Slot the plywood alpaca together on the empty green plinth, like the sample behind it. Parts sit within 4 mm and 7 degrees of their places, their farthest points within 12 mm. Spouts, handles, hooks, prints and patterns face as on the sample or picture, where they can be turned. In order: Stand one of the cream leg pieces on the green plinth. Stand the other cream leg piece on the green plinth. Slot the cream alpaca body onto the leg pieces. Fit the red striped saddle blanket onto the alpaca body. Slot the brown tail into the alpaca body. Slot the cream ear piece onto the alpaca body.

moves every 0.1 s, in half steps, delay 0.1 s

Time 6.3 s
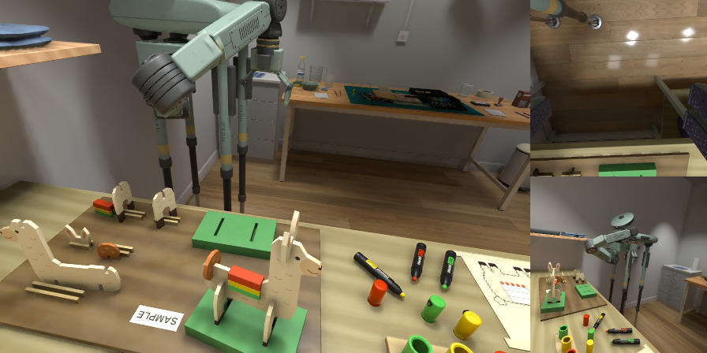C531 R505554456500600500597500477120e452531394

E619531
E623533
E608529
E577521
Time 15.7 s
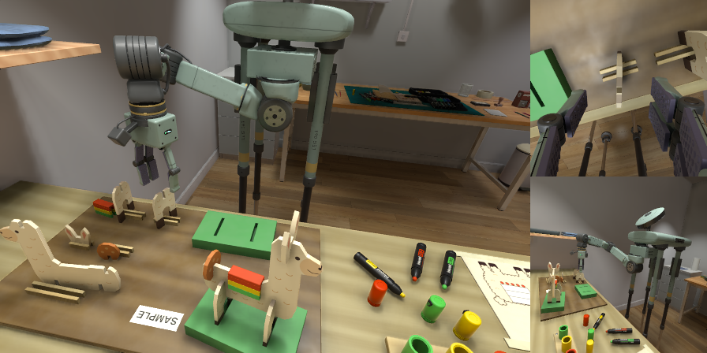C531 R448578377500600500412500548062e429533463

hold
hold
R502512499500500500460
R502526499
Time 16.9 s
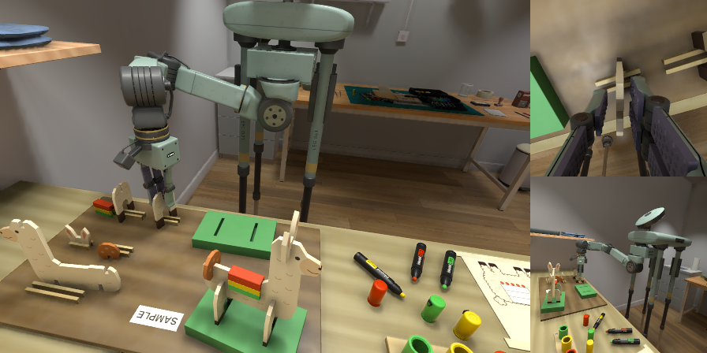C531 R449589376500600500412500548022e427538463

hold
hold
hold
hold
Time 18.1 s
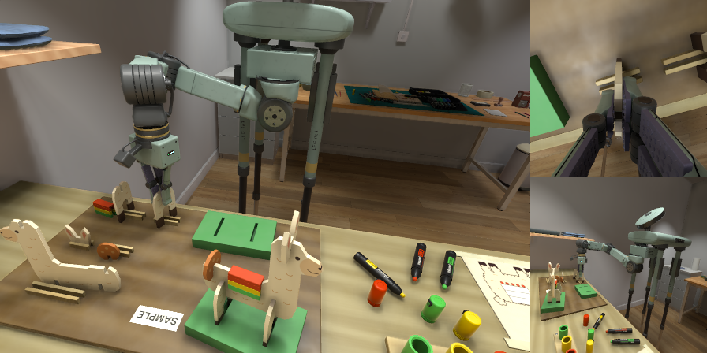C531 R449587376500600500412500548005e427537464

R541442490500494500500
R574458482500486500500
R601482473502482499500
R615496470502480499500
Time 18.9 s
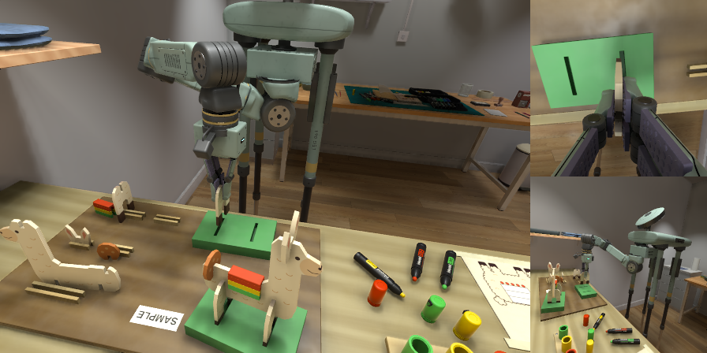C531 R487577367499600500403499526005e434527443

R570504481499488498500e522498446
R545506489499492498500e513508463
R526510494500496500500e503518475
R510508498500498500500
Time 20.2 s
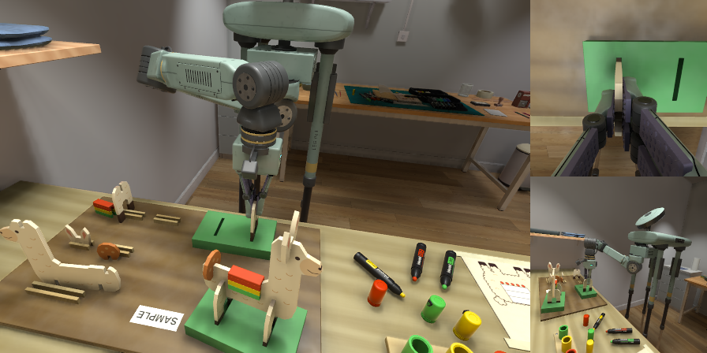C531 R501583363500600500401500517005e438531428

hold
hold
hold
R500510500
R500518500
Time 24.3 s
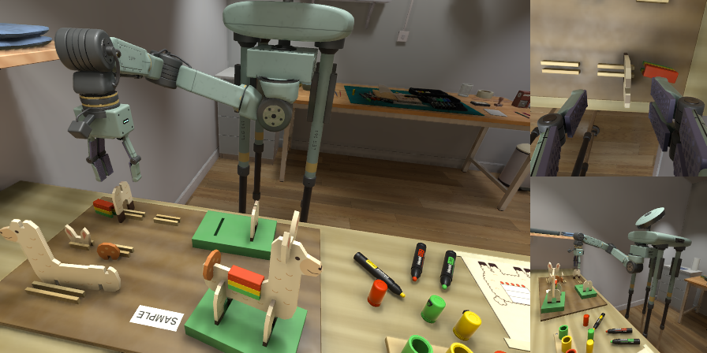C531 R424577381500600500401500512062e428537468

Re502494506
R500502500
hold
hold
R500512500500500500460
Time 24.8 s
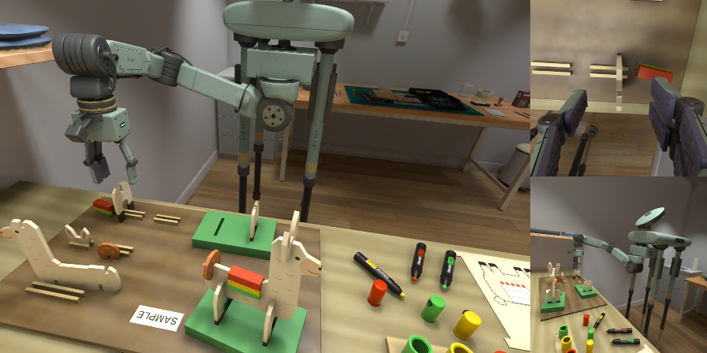C531 R423578381500600500401500512062e428536469

R500526500
R500538500
R500544500
R500538500
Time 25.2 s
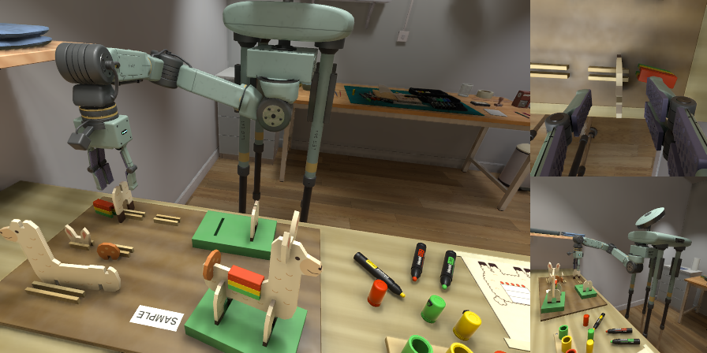C531 R423583381500600500401500512049e427538470

R500524500
R501512502
hold
hold
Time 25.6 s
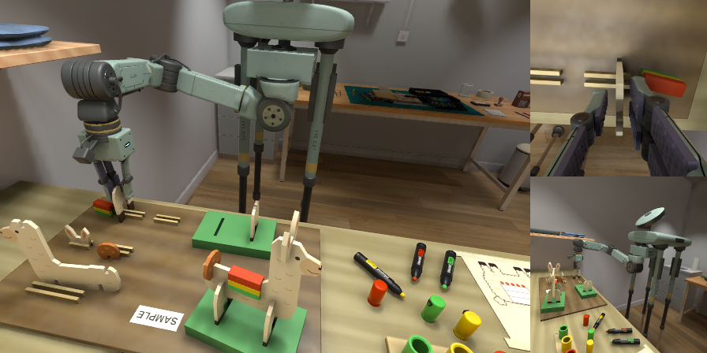C531 R423589381500600500401500512022e427541470

R500500500500500500478
hold
hold
hold
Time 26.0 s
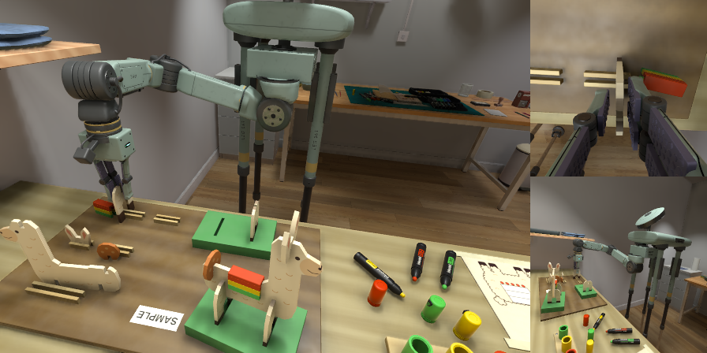C531 R423589381500600500401500512015e427541471

hold
hold
hold
hold
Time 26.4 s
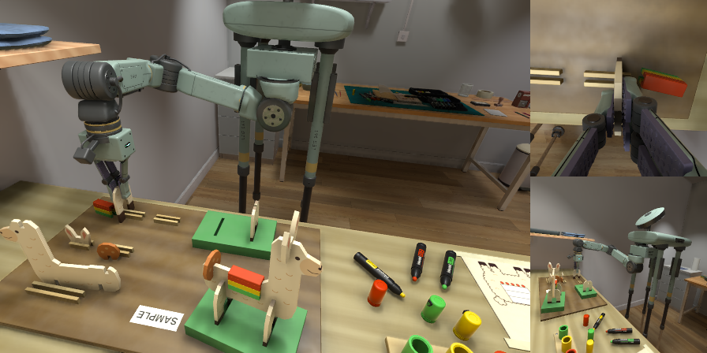C531 R423589381500600500401500512006e427541471

hold
hold
R500488500
R504474499
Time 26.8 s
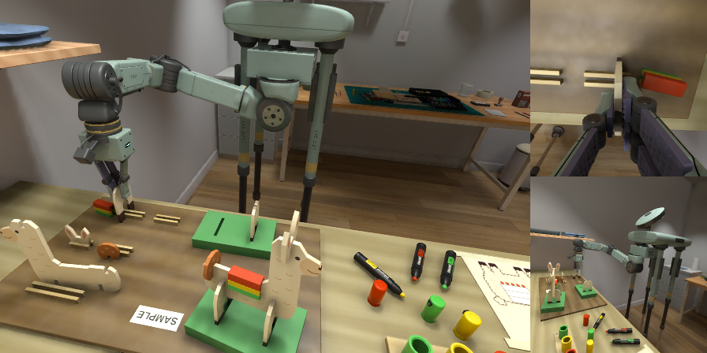C531 R423589381500600500401500512005e427541471

R517464495
R539462489
R568470482500502500500
R594482476
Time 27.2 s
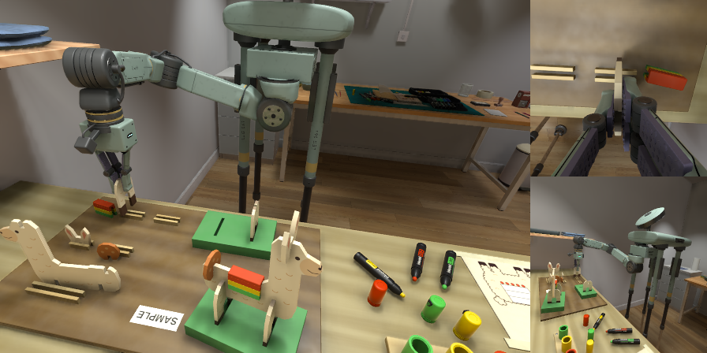C531 R427582380500600500401500512005e428537469

R606492474500502500500
R610492474
R610490474501504497500
R608490475
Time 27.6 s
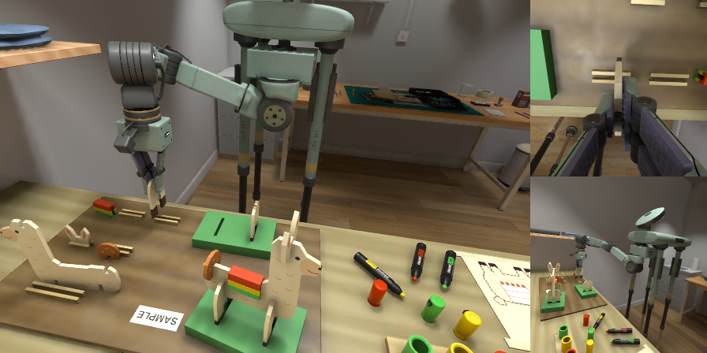C531 R449580375499600500401499514005e429532462

R604494474499502498500
R596494475499502498500
R578496480e507510446
R561500485500502500500e501522452
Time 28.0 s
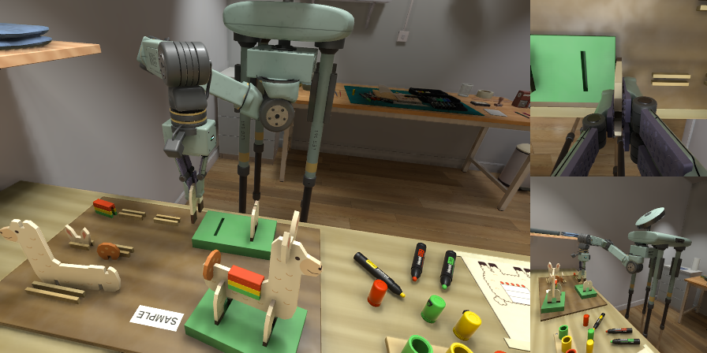C531 R471578369500600501401500516005e433527450

R539506491e502514467
R522508496
R510506498
R504502499499500498500
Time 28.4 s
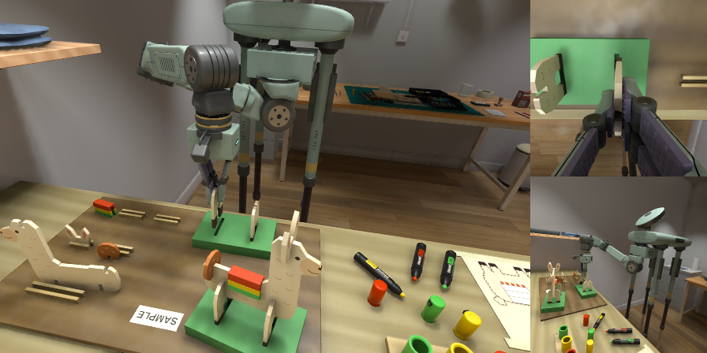C531 R481579367500600501401499517005e433530443

hold
hold
R497510499
R497518499
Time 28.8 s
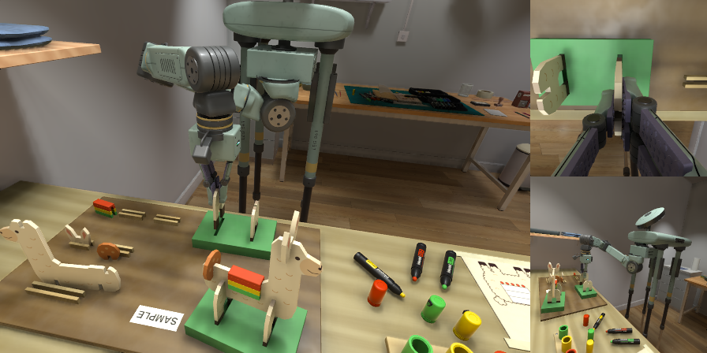C531 R481579367500600500402500517005e433530442

R500520500
R500516500
R500514500
R500514500
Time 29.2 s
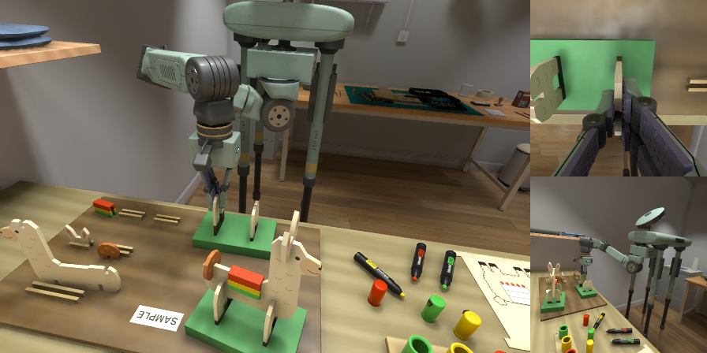C531 R481583367500600500401500517005e433531442

hold
hold
hold
R500508500
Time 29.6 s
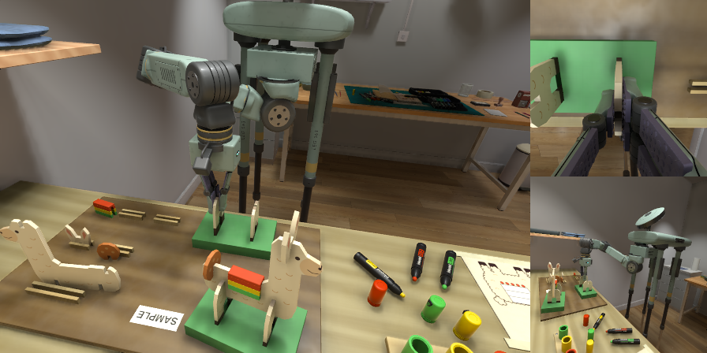C531 R481584367500600500401500517005e432532442

R500514500
R500518500
R500518500
R500516500
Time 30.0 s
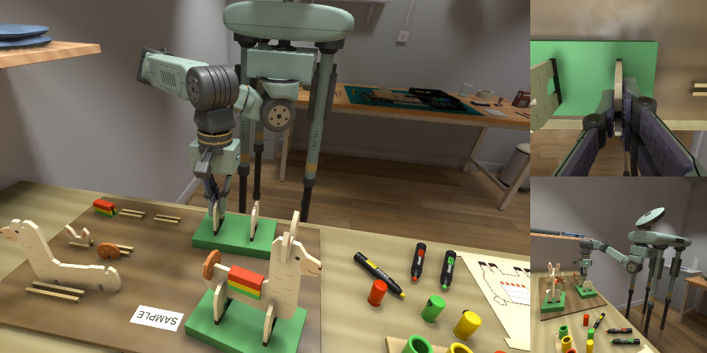C531 R481586367500600500401500517005e432533442

R500514500
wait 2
R500508500
R500502500501500502516
hold
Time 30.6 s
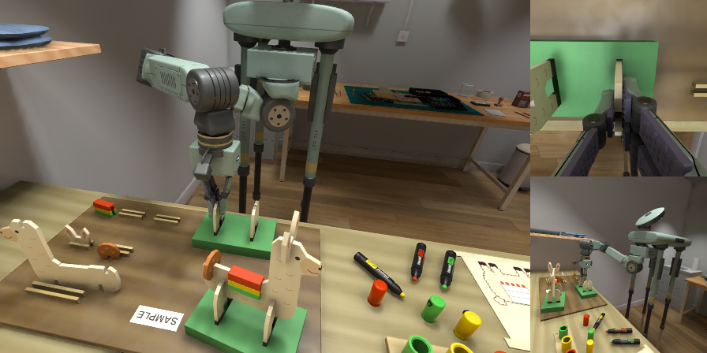C531 R481587367500600500401500517005e432533442

R500500500500500500500
hold
hold
hold
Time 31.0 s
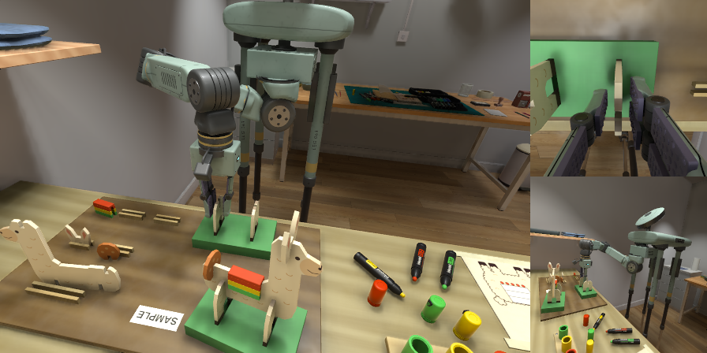C531 R481587367500600500401500517022e432533442

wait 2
R500486500
R500470500
R497448499500498500500
R491436495502494499540
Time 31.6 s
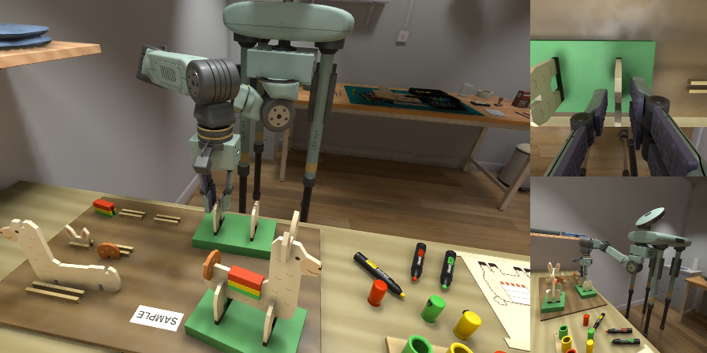C531 R481582367500600500401500517022e433531442

R475450480504478500500
R454476464504458500500
R431502450507438502500
R411514438510424503500
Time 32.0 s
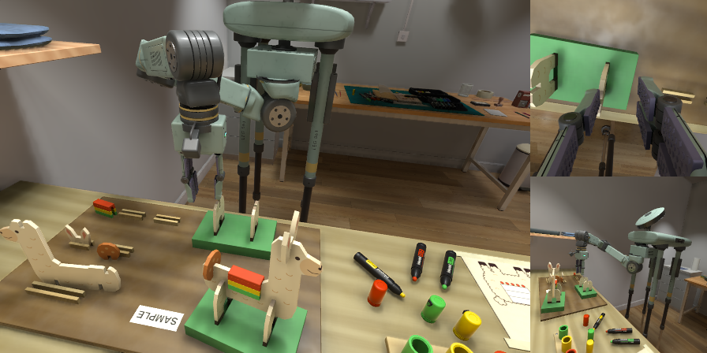C531 R473573361500600503400500494041e434530440

R405520432510418505500e512522448
R401520429510414505500e522500451
R399518428507412508500
R401518429506414510500
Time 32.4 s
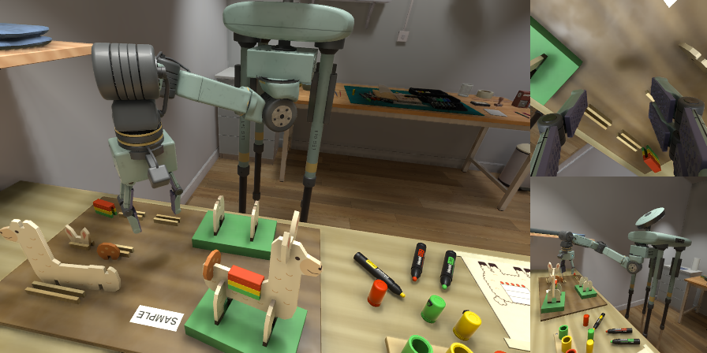C531 R452577346494599509423501436062e437534428

R410518434504422511500
R419516441502430510500
R435516455499444509500
R452518465499458509500
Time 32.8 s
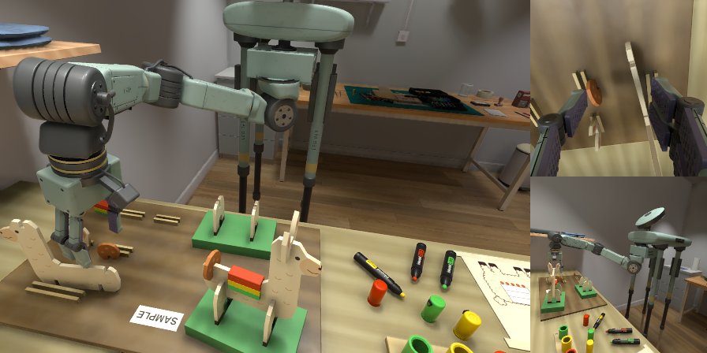C531 R434581333484598507468501405062e441537418

R470518477500474506500
R486518486499486503500
R494512496
hold
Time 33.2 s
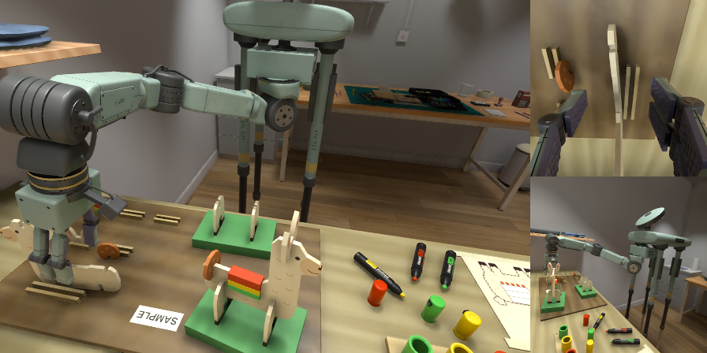C531 R429585329480598504485501401062e442539416

R500500500
hold
R500500500
R493502503501496502500
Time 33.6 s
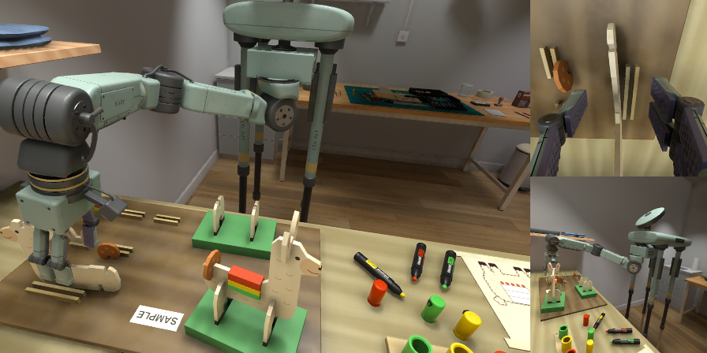C531 R428585329480598503485500401062e442540416

R487508505501492502460
R485520506500490500500
R487532505499492498500
R491540504500496500500
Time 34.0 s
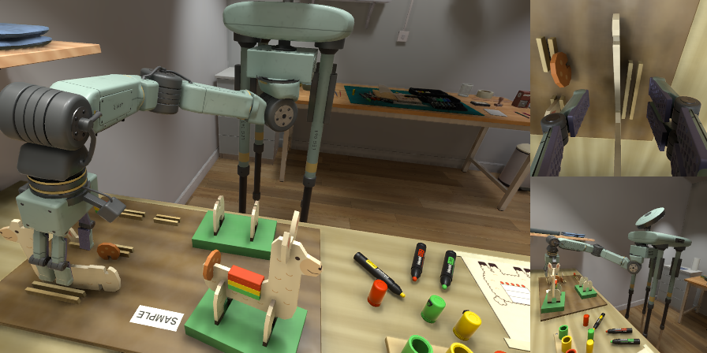C531 R426588330479598502491500400055e440541418

R497540503500498500500
R502530499
R502520499
R500510500
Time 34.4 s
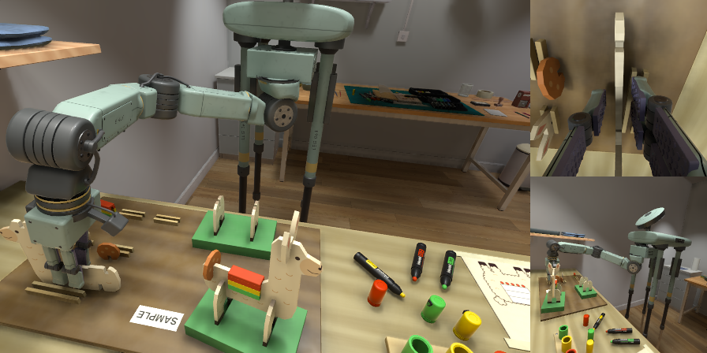C531 R425595330479598502492500400022e439544419

hold
hold
R500500500500500500478
hold
hold
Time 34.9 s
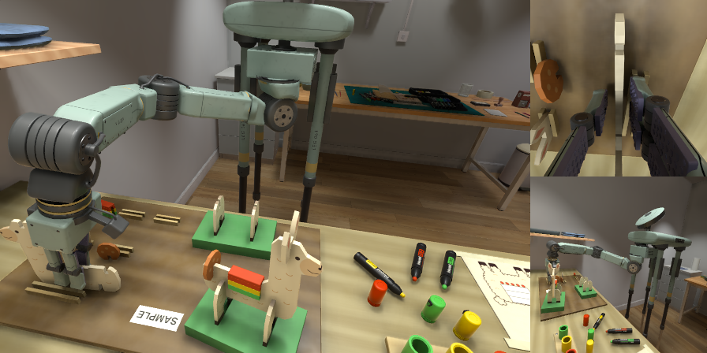C531 R425596330479598502492500400022e438545419

hold
hold
hold
hold
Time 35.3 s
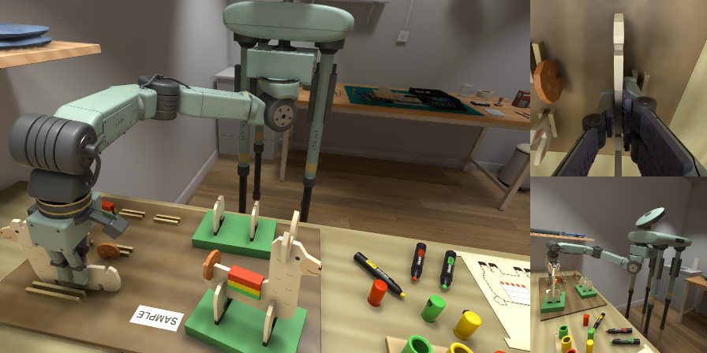C531 R425596330479598502492500400006e438545419

hold
hold
hold
hold
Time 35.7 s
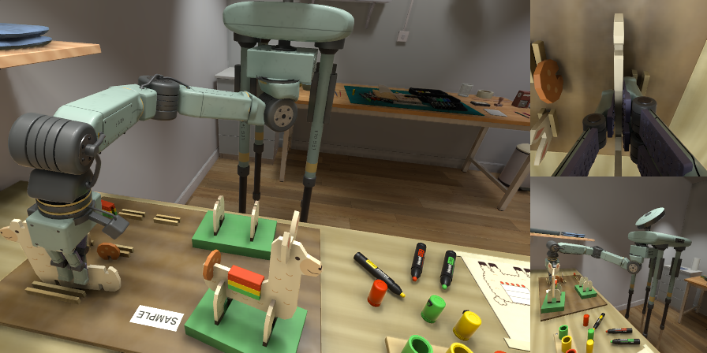C531 R425596330479598502492500400005e438545419

hold
R500486500
R503468501500504500500
R514448508500518500500
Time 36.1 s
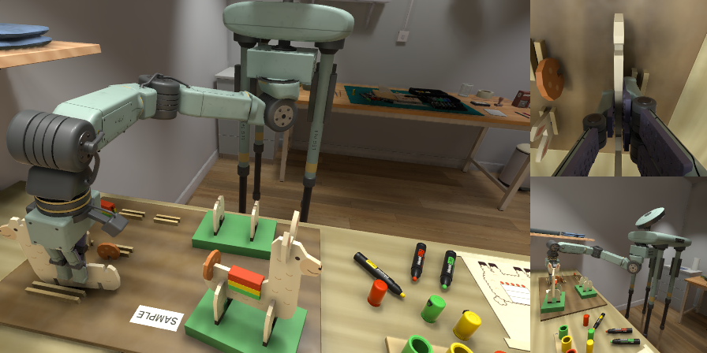C531 R425594330479598502492500400005e438544419

R527436515500538500500
R544442526500564500500
R561454534500586500500
R566466536502594499500
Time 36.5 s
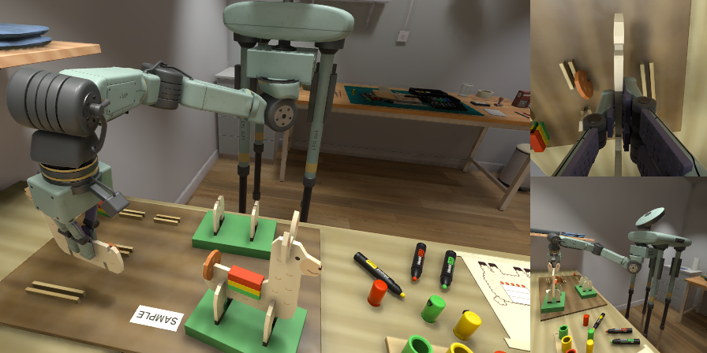C531 R433582334481598508456499410005e441538418

R566472536502596499500
R567474538502596499500
R569472539502600499500
R568472538499598498500
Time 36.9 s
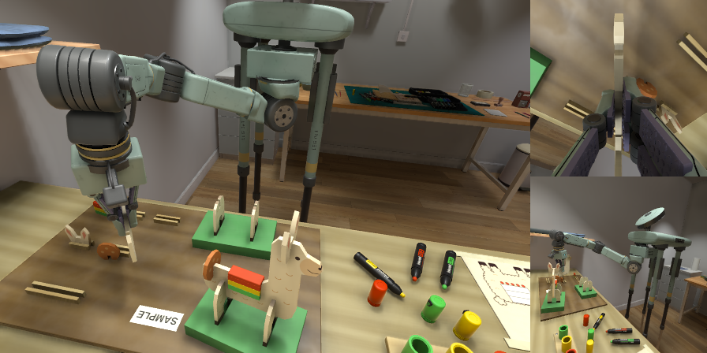C531 R447575343491598519408499462005e442533419

R566472536499596498500
R568472538501598497500
R568472538501598497500
R565472535501598497500
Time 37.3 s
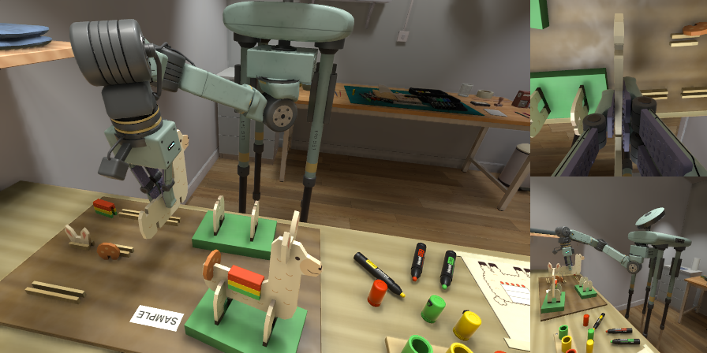C531 R462569351506598519405500532005e441528425

R568472536501600497500
R568472536499596498500e487486548
R568474536499596498500e477512541
R564482533501594497500e477520535
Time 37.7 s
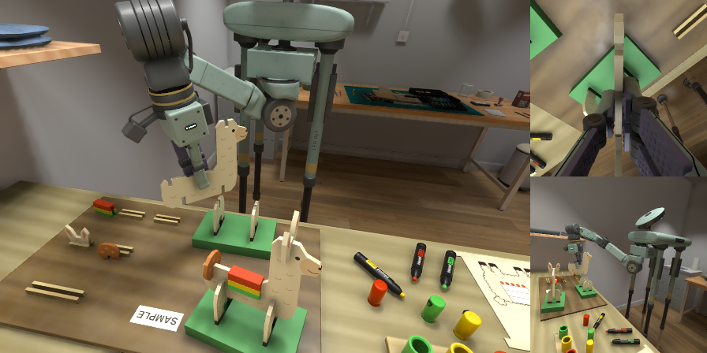C531 R477563358517598509452500587005e439522435

R559492531501588497500e479520530
R549508526501572497500e482522524
R535524518501552497500e484528513
R519528510501530497500e487526505
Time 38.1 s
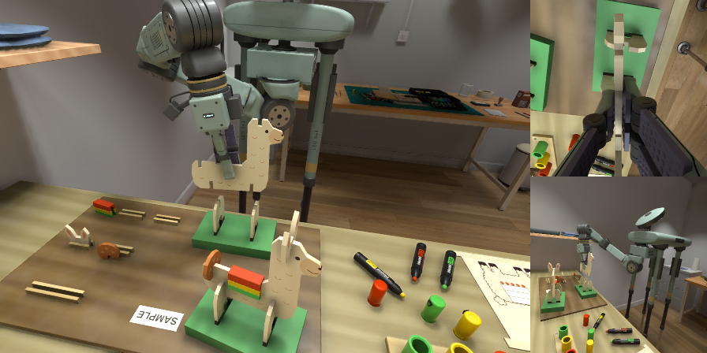C531 R488563365520598498508500600005e435526442

R506522504500510500500e493514503
R503512501500502500500e496508501
hold
hold
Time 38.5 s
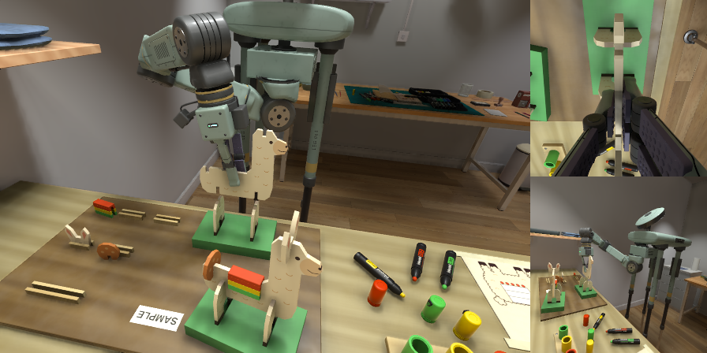C531 R490567365520598497517500598005e433530443

hold
R497510499
R497520499498500501500
R497526499
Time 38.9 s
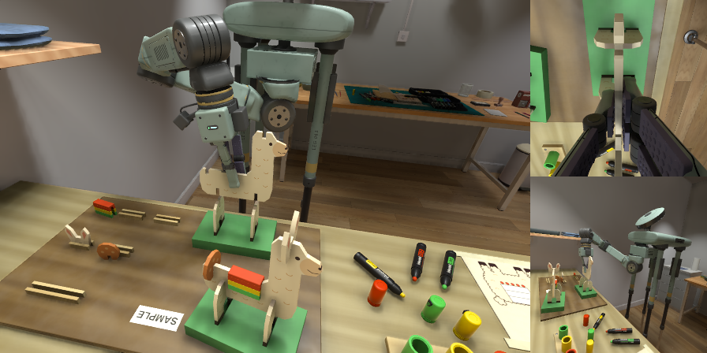C531 R490568365520598497517500599005e433530443

R500526500
R500526500
R500524500
R498524501
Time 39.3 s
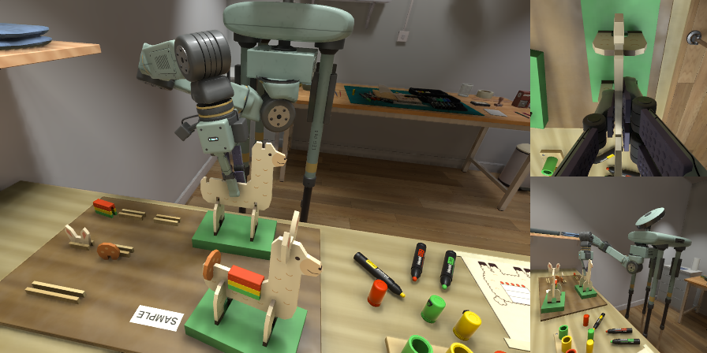C531 R490573365520598495517501599005e432532443

R498524501
R498520501
R498518501
hold
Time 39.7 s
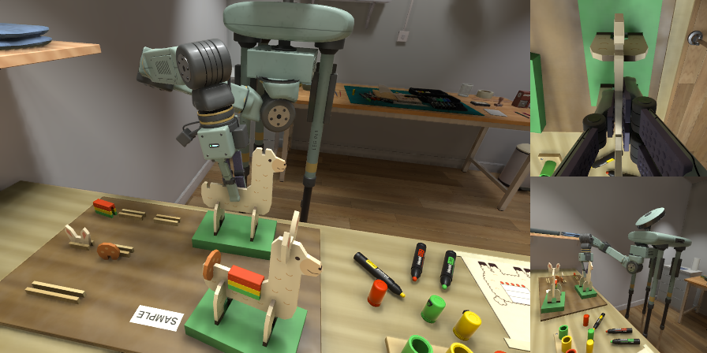C531 R490576365520598495517501598005e431534444

hold
hold
R496512500
R496518500
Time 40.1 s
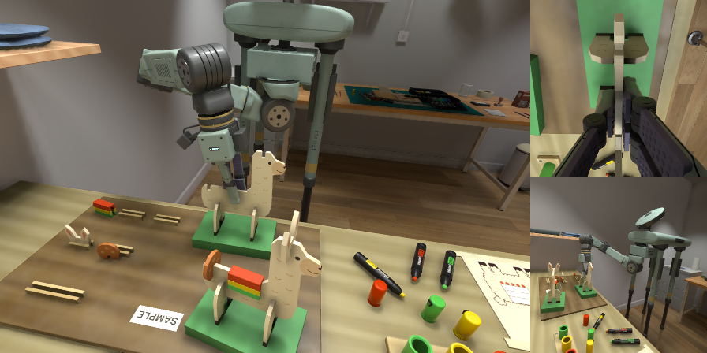C531 R490578365520598495517501599005e431534444

R496520500
R500520500
R500520500
R498516501
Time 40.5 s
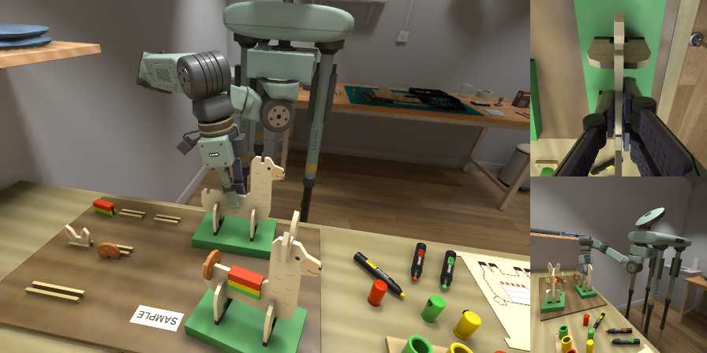C531 R490580365520598495517501599005e431535444

R497516499
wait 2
R499508498
R500502500504500500516
hold
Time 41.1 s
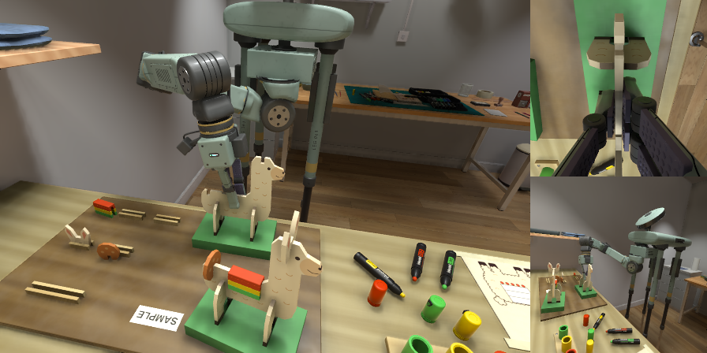C531 R490580365520598495517501599005e431535444

R500500500
hold
hold
hold
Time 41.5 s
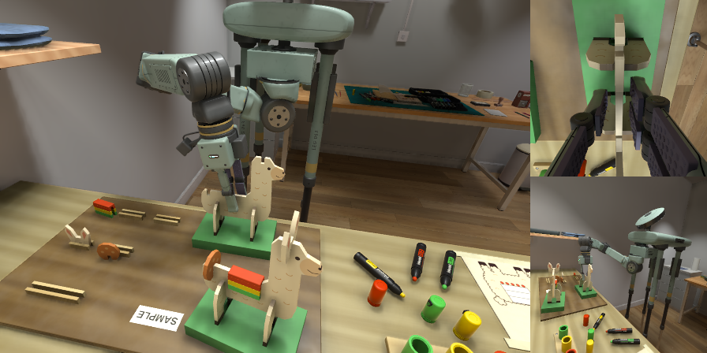C531 R490581365520598497517499599022e431535443

R500488500
R498474501500500500540
R486460503499502503500
R470454505500502506500
